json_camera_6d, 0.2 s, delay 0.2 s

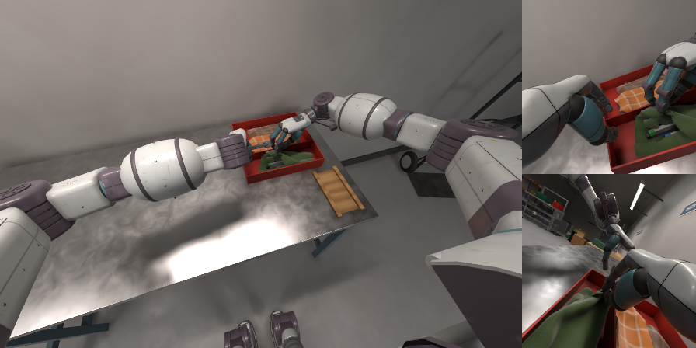R 76 -110 792, -45 71 55, -80 -5 -60, 0, tips 21 53 151, 33 68 154, 5 68 153. L -55 -84 748, 20 37 91, 34 84 -42, 36, tips 21 -30 153, 30 -87 155, 6 -86 155. Base. Head -14 54. Camera 673, 0 -58 -81
{"right": {"position": [0.076, -0.110, 0.792], "rotation": [0.397, 0.707, -0.585, -0.799, -0.046, -0.599], "gripper": 0.000, "thumb": [0.021, 0.053, 0.151], "index": [0.033, 0.068, 0.154], "middle": [0.005, 0.068, 0.153]}, "left": {"position": [-0.055, -0.084, 0.748], "rotation": [0.921, -0.388, -0.040, 0.337, 0.844, -0.418], "gripper": 0.036, "thumb": [0.021, -0.030, 0.153], "index": [0.030, -0.087, 0.155], "middle": [0.006, -0.086, 0.155]}, "base": [0.000, 0.000, 0.000], "head": [-0.250, 0.951]}

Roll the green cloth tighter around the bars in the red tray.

{"right": {"position": [0.075, -0.112, 0.794], "rotation": [0.390, 0.630, -0.672, -0.806, -0.119, -0.580], "gripper": 0.000, "thumb": [0.025, 0.077, 0.140], "index": [0.029, 0.049, 0.145], "middle": [0.006, 0.059, 0.149]}, "left": {"position": [-0.040, -0.081, 0.757], "rotation": [0.893, -0.434, -0.115, 0.346, 0.829, -0.439], "gripper": 0.029, "thumb": [0.022, -0.036, 0.152], "index": [0.030, -0.081, 0.154], "middle": [0.006, -0.083, 0.154]}, "base": [0.000, 0.000, 0.000], "head": [-0.248, 0.951]}
